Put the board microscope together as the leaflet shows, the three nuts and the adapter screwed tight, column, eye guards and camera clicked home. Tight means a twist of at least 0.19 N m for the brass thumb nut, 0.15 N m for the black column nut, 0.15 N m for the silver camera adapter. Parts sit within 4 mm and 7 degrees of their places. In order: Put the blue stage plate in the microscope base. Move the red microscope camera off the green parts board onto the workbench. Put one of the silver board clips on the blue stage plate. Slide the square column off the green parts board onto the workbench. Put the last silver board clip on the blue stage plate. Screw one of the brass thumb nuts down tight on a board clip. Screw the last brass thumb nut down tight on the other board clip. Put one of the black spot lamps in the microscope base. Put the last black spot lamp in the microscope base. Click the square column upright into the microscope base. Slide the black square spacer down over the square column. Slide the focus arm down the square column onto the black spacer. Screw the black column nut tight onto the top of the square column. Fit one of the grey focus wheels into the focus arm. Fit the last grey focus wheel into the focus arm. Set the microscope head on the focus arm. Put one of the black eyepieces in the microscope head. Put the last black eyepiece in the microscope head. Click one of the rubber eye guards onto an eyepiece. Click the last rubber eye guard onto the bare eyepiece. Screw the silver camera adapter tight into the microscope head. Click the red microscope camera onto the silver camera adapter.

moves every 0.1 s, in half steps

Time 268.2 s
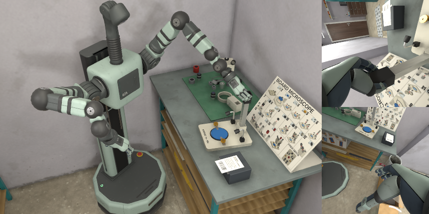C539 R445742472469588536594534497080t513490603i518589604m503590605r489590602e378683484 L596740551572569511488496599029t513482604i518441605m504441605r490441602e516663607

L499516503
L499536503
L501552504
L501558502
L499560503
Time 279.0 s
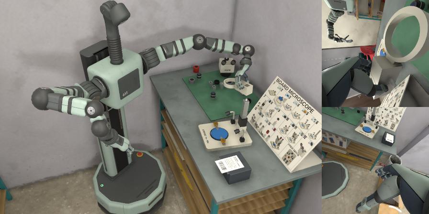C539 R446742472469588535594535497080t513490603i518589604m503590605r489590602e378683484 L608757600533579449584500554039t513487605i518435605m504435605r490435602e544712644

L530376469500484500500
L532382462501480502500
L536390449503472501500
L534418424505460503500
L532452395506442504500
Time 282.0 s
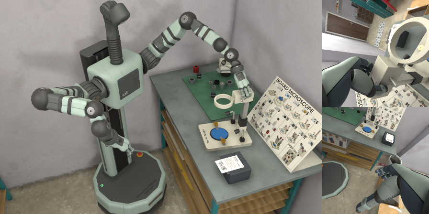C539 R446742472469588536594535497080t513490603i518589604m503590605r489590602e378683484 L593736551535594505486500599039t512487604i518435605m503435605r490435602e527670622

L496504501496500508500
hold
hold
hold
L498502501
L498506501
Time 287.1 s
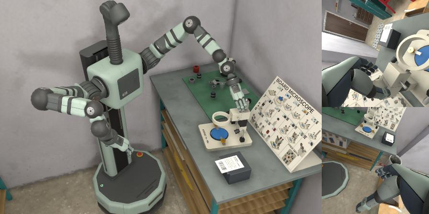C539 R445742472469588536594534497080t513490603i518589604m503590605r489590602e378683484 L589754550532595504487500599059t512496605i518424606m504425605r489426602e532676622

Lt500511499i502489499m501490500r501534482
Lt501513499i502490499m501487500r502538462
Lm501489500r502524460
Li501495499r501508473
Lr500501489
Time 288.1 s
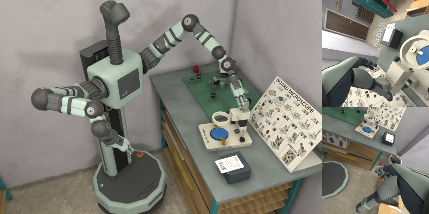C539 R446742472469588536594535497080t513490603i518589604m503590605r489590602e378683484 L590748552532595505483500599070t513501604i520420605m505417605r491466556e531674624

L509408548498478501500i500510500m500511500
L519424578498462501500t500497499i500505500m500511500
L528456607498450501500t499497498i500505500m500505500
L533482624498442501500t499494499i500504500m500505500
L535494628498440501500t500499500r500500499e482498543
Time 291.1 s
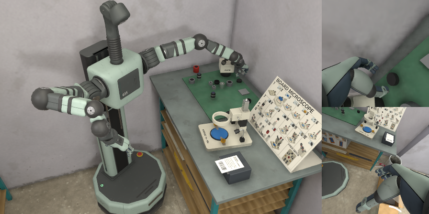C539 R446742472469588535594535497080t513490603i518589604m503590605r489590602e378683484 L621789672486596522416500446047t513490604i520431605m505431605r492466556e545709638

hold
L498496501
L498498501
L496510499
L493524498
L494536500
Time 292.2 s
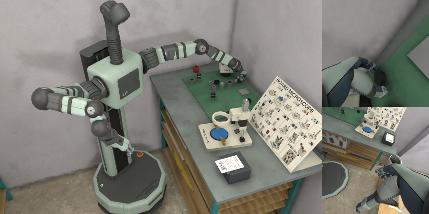C539 R446742472469588535594535497080t513490603i518589604m503590605r489590602e378683484 L620800671486597522416500446047t513490604i520431605m505431605r492466556e546716637

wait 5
L497496499
hold
hold
L498498501
Lt500498500i500502500m500502500
Lt500494500i500505500m500505500
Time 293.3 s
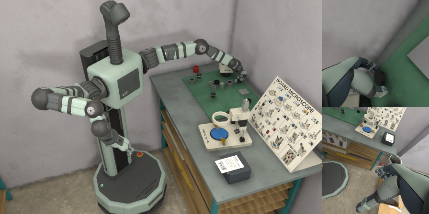C539 R446742472469588535594535497080t513490603i518589604m503590605r489590602e378683484 L620800671486597522416501446046t513490604i520431605m505432605r492466556e546716637

hold
Lt500495500i500505500m500505500
Lt500496500i500505500m500505500
Lt500496500m500505500
Lt500496500i500504500m500505500
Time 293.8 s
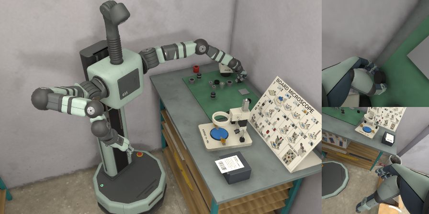C539 R446742472469588535594535497080t513490603i518589604m503590605r489590602e378683484 L620800671486597522416501446032t513483605i520439605m505439605r492466556e546716637

Lt500501500i500504500m501500500
Lt500499499i501500500m500501499
Lt500490498i500503499m500505498r500500499
L498496501t501480495i499506498m500509497r500500497
L498486501t502477494i499510498m500511497
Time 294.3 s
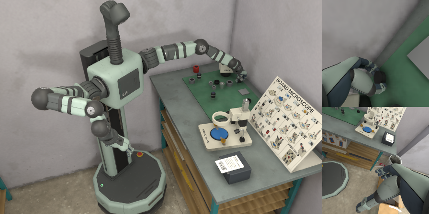C539 R446742472469588535594535497080t513490603i518589604m503590605r489590602e378683484 L620800671486597522416500446028t513481604i520440605m505441605r492466554e546716637

L496476501m500511496
L496472499i499511498r500500498
L496474499m499512496r500500498
L498484501m499511496r500500498
hold
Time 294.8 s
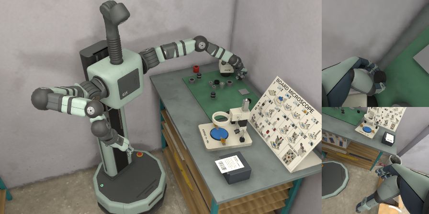C539 R446742472469588535594535497080t513490603i518589604m503590605r489590602e378683484 L620795671486597522416501446027t513481604i520441605m505442605r492466551e546712638

Lt502478493r500500498
hold
L497496497500498500500
L491488486500496500500r500499498
L486478471500494500500e495480497
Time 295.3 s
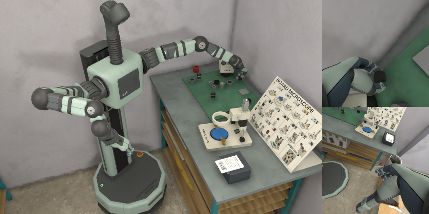C539 R446742472469588535594535497080t513490603i518589604m503590605r489590602e378683484 L620795671486597522416500445027t513481604i520440605m505442605r492466549e546711637

L477466447497490499500e497464490
L468456426497484499500e496454476
L464446413500482500500t502479494i498511497r500499499
L462444407498480501500
L461442403497480499500
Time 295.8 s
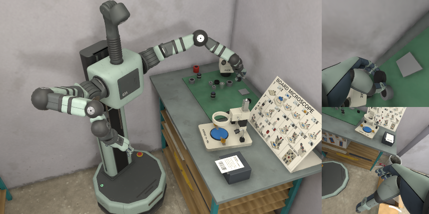C539 R446742472469588535594535497080t513490603i518589604m503590605r489590602e378683484 L612783650484597518425500434027t513481604i520441605m505442605r492464547e544699631

L460444408497480499500
L464450419498482501500
L470460432498486501500
L480470452498490501500
L486480469500492500500e496490461
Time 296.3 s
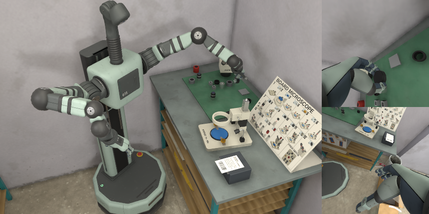C539 R445742472469588536594535497080t513490603i518589604m503590605r489590602e378683484 L604771629483598514436499424027t513481604i519441605m505442605r492464547e542691621

Le497494472
L497496497
hold
L499500503498500501500
B501500500
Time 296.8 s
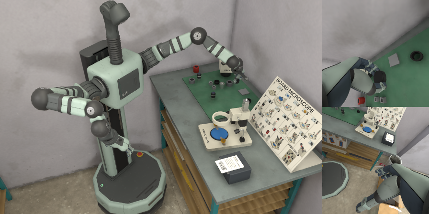C539 R446742472469588535594535497080t513490603i518589604m503590605r489590602e378683484 L603769628483598514437500422027t513481604i519441605m505442605r492464547e541690618

L498498501 B507496500
B518490500
B530483500
B539478500
B543475501
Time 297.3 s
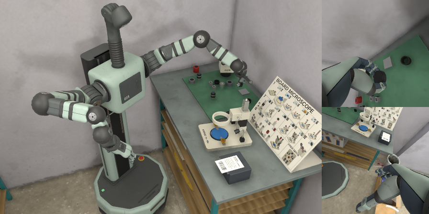C539 R450742460469588535594534497080t513490603i518589604m503590605r489590602e383683471 L607770615482598513437499422027t513481604i519441605m505442605r492464547e545690605

B543476501
B539478500
B530483500
B519490500
hold
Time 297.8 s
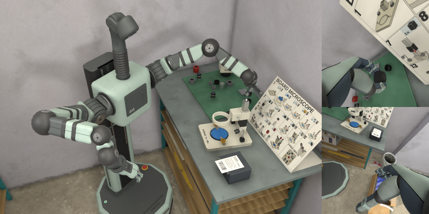C539 R457743438469588536594535497080t513490603i518589604m503590605r489590602e389683451 L614769594482597514437499422027t513481604i519441605m505442605r492464547e552689586

Lt501479494m501510497r500499500
hold
hold
hold
hold
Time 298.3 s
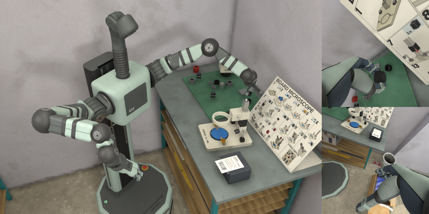C539 R457742440469588535594534497080t513490603i518589604m503590605r489590602e389683451 L614770595482598513437499422027t513481604i520441605m506441605r492463547e552690585

hold
hold
hold
hold
L496480495
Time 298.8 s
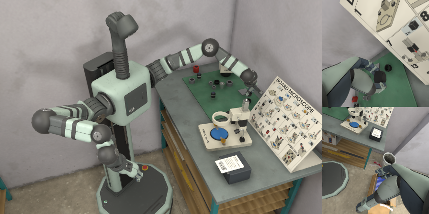C539 R457742439469588535594534497080t513490603i518589604m503590605r489590602e389683451 L614769595482598513437499422027t513481604i520441605m506441605r492463547e552690585

L494458489500498500500e488478481
L490428482500496500500e476460464
L488400476500494500500e465452450
L486384471499494498500e460452446
L485384465499492498500e459462438
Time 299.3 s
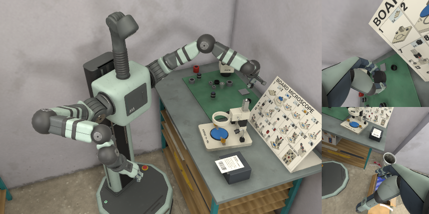C539 R457742439469588535594535497080t513490603i518589604m503590605r489590602e389683451 L612749590482598512440499420027t512481604i520441605m506441605r492463547e544679577

L475410441498488501500e462480420
L465444410498482501500e467502403
L458476394497478499500e471518398
L456494388497476499500e471534402
L458500400498478501500e473542410
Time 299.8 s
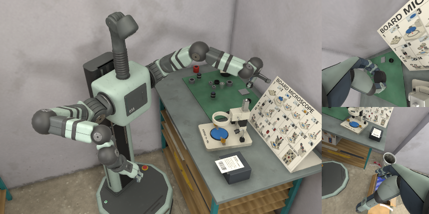C539 R457743439469588536594535497080t513490603i518589604m503590605r489590602e389683451 L603735565482598507455498411027t512481604i520441605m506441605r492463547e534678553

L464502415498482501500e476544426
L474510445497488499500e489536453
L486518475498492501500e499524477
L496514495e503514491
L499504503e503508495
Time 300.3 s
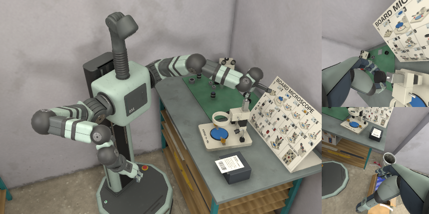C539 R457742439469588535594534497080t513490603i518589604m503590605r489590602e389683451 L598737551481598504464497407027t512481604i520441605m506441605r492463547e531685542

Le501506497
Lt503479493m499511496
hold
hold
L500502506
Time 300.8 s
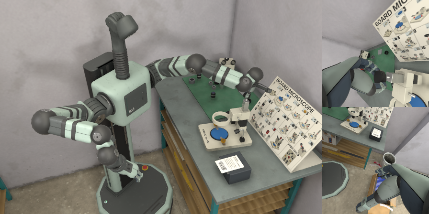C539 R457742439469588536594534497080t513490603i518589604m503590605r489590602e389683451 L598737551481598504464497407027t513481604i520441605m505442605r492463547e531685542

hold
L500502506
hold
hold
L499506503502500499500
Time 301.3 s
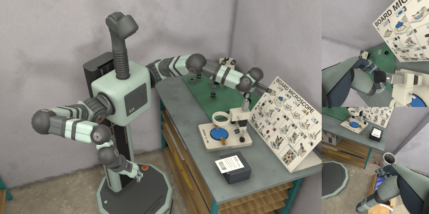C539 R457742439469588536594534497080t513490603i518589604m503590605r489590602e389683451 L598737552481598504464497407027t514481604i520441605m505442605r492463547e531685543

L501512502504500499500
L500510500
hold
Lt501479494
hold
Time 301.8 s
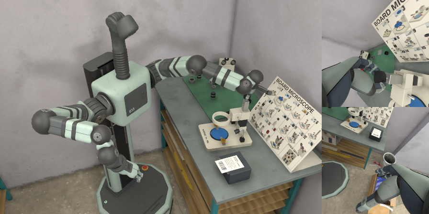C539 R457742439469588536594534497080t513490603i518589604m503590605r489590602e389683451 L598739551481598506464499407027t514481604i520441605m505442605r492463547e532686542

hold
L500500506
L500500506499500503500
L499502504
L499506504
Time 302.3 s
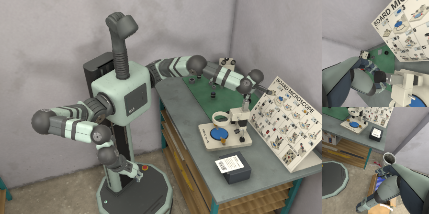C539 R457742439469588536594534497080t513490603i518589604m503590605r489590602e389683451 L598739551480598506464498407027t513481604i520441605m505442605r492463547e532687542

L499506504
L497506503
L497504503
hold
hold
L499506504
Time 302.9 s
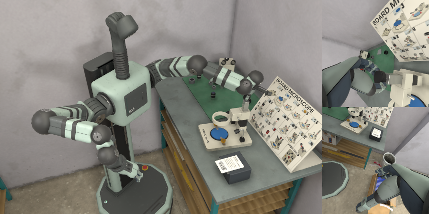C539 R457742439469588536594534497080t513490603i518589604m503590605r489590602e389683451 L598741552480598505464498407027t513481604i520441605m505442605r492463547e532687542

L499510503
L499508503
L499504504500504500500
L499502504500524500500
L499502504500548500500
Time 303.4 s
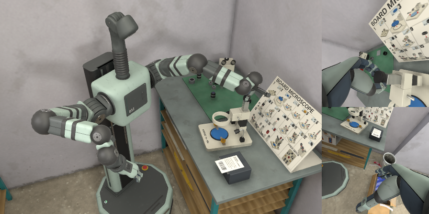C539 R457742439469588536594534497080t513490603i518589604m503590605r489590602e389683451 L598742552481598507458498409027t513481604i519441605m505442605r492463547e532684545

L498500507500578500500
L497500505498602501500t500478494m500509497
L499500503498612501500
L497500503498614501500
L497500503498614501500
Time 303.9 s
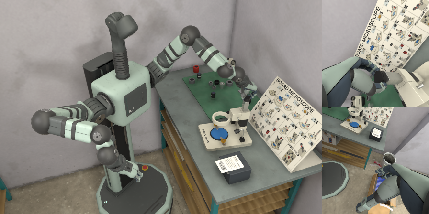C539 R457742439469588536594534497080t513490603i518589604m503590605r489590602e389683451 L598742552494598520402498478027t514482604i519441605m505443605r492463547e525662570

L497500503498610501500
L497500505498594501500
L497500505498574501500
L497500505500542500500
hold
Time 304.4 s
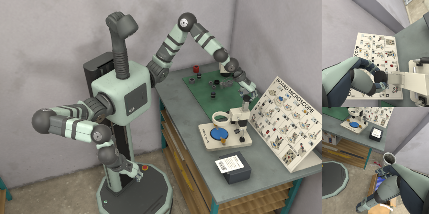C539 R457742439469588535594535497080t513490603i518589604m503590605r489590602e389683451 L598742551509598518414499551027t514481604i519441605m505442605r492463547e524659594

hold
L499500504
hold
hold
L499500504500498500500t499489498i500506499m500505499
L499500504499492503500t500501500i500501500m500501500
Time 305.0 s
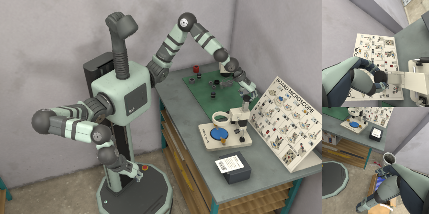C539 R457742439469588536594534497080t513490603i518589604m503590605r489590602e389683451 L598742551509598518414499551027t513481604i519441605m505442605r492463547e524659594

L499500504497482503500i500499500m500499500
L499500504494468502500
L499500504492442501500t500500499i499499500m500499500
L501500504487422500500t500501500i499499500
L501498502485414499500t500505500i499496500m500495500
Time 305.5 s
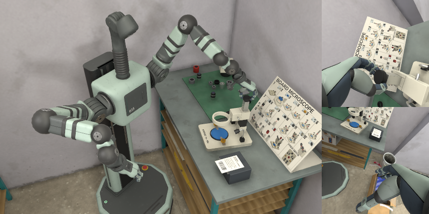C539 R457742439469588535594534497080t513490603i518589604m503590605r489590602e389683451 L598743552501599513401499511032t513484604i519438605m505440605r492463547e524659585

L501498502486412496500t500506500i500494500m500494500r500501504
L499498504487410494500t500504500i501496500
L497498505487410492500t500501500i501499500r500501504
L499498503492412494500t500499500r500501504
L499500503497412497500r500501504
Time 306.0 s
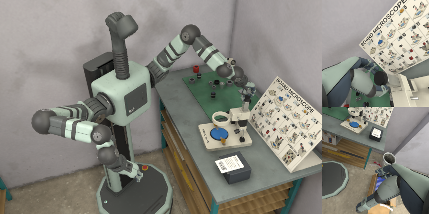C539 R457742439469588535594534497080t513490603i518589604m503590605r489590602e389683451 L598742552500600501425500434041t513488604i520434605m505434605r492465552e527664567

L499502503502410499500r500501504
L499502503503412501500e522584398
L501502502500416500500e514596401
L501500502499422498500
L498498501500432500500e517598440
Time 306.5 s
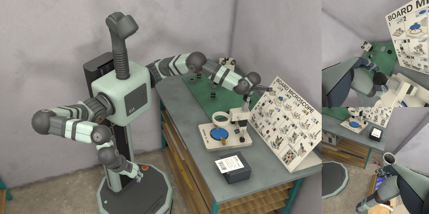C539 R457743439469588536594534497080t513490603i518589604m503590605r489590602e389683451 L599742552500600501497501400041t513487604i520434605m505434605r492466556e532687542

L497500499498442501500
L495498504500462500500
L497500505500484500500
hold
hold
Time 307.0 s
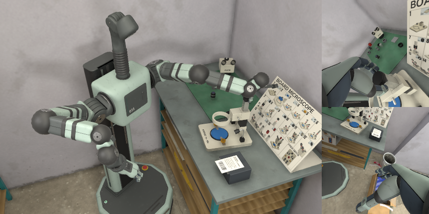C539 R457742439469588535594534497080t513490603i518589604m503590605r489590602e389683451 L599742552500600501526501403041t513487604i520434605m505434605r492466556e535697538

L497498503496502501500t500499500i500501500m500501500
L494496502t500496500i500504500m500504500
L497496503497502499500t500495500i500505500m500505500
Li500505500m500505500
L499500504500502500500t500496500i500505500m500505500
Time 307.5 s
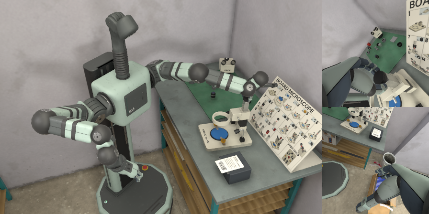C539 R457742439469588536594534497080t513490603i518589604m503590605r489590602e389683451 L598742551500600499525499403032t513483604i520438605m505438605r492466556e534695539

Lt500497500i500505500m500503500
L499500503500502500500t500501500i500501500m500501500
L499500503498506501500t500492498i499504499m500504498r500500499
L499502503498522501500t501483496i499507498m500508497r500500497
L499500504500542500500t501478494i499511497m499511496
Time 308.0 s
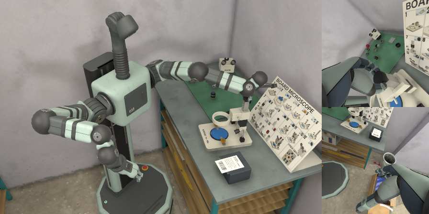C539 R457742439469588536594534497080t513490603i518589604m503590605r489590602e389683451 L598742551500600499517499401028t513482604i520441605m505440605r492466554e533693539

L498500507500560500500e478420536
L497500505500572500500t501478494i499511497m500511496r500500498
L497498505500582500500r500500498
L499498504500592500500r500500498
L499498503498596501500
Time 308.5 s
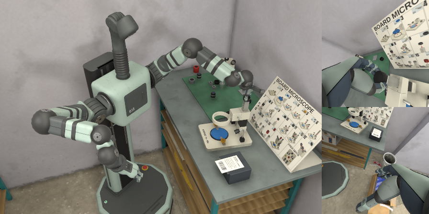C539 R457742439469588536594534497080t513490603i518589604m503590605r489590602e389683451 L598742552499600500457500410027t514481604i520442605m506442605r492466551e526669556

L499498503498598501500m499510497r500500498
L499498504498598501500
L499498504498598501500
L499500504497590499500m500511496r500499498
L497500505499574498500
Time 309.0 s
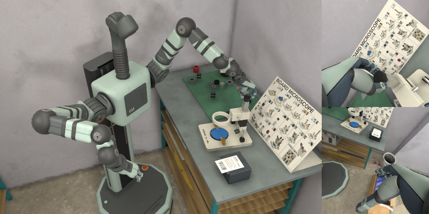C539 R457742439469588536594534497080t513490603i518589604m503590605r489590602e389683451 L598742551499600500401499487027t514481604i520441605m505441605r492466549e521658580

L499498504500550500500
hold
L499498503500504500500t499479493r500499499
L499498503500500500500
hold
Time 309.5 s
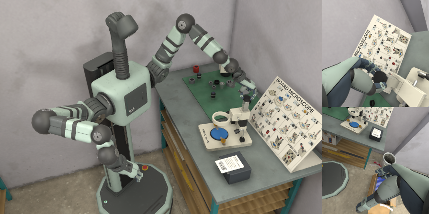C539 R457742439469588536594534497080t513490603i518589604m503590605r489590602e389683451 L598742551500600501400499509027t513481604i520441605m505441605r492464547e522657586

L499498504500498500500t500489498i499506499m500506499
L497498505500496500500t501500500i500499500m500501500r500501501
L497498503500486500500t501500500m500499500
L499500503500474500500t501500500i500499500
L499500503500454500500t500501500m500500499
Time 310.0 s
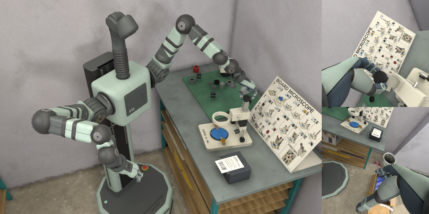C539 R457742439469588535594534497080t513490603i518589604m503590605r489590602e389683451 L598742552499600501400499498031t514483604i520439605m505439606r492465548e521657583

L499500503500428500500i500499500m500499500
L498500501502412499500t500505500i500496500m500495500
L497500499502408499500t500506500i500495500r500501503
L500500500502406499500r500501505
L501500504502406499500t499501500
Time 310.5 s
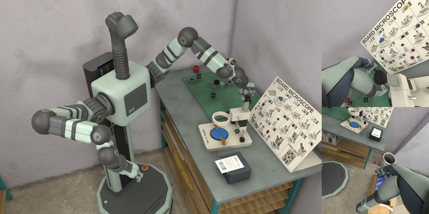C539 R457743439469588536594534497080t513490603i518589604m503590605r489590602e389683451 L598742551499600501431500428041t513488605i521435605m505435605r492466550e524665561

L499500504500408500500i499500500r500500505
L497500505500408500500
L497502503500416500500t500499500
L499502498500432500500
L499500498500456500500
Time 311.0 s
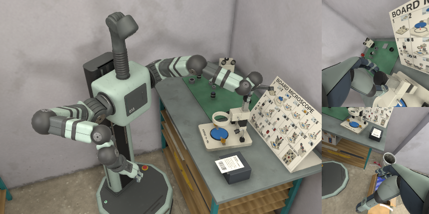C539 R457742439469588536594534497080t513490603i518589604m503590605r489590602e389683451 L598742552499600500503500400040t513488605i520435605m505434605r492466555e532689541

L496498501500480500500
hold
hold
hold
L501502504498502501500t500496500i500503500m500504500
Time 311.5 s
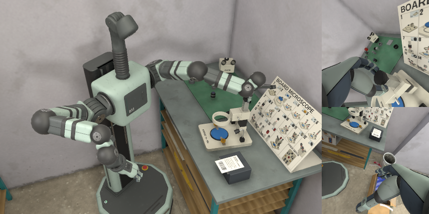C539 R457742439469588535594534497080t513490603i518589604m503590605r489590602e389683451 L598742551500600500512500401040t513487605i520435605m505434605r492466555e533693539

L499502504497502499500t500495500i500505500m500505500
Lt500495500m500505500
L497500505500502500500t500496500i500505500m500505500
Lt500496500i500505500m500505500
L499500503500502500500t499500500i500501500m500501500
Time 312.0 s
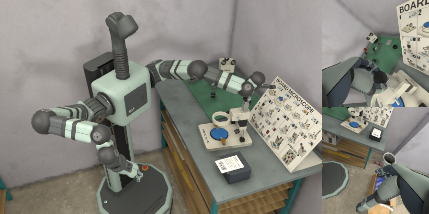C539 R457742439469588535594534497080t513490603i518589604m503590605r489590602e389683451 L598742552500600499511499401030t513483605i520440606m505441606r492466555e533692540

Lt500491498i500503499m500504498
L499502503500506500500t501483496i499508498m500508497r500500497
L499502504500522500500t502477493i499511497m500511496
L500500506500542500500e488440535
L499500509500566500500t502477493i499512497m500512496r500500498
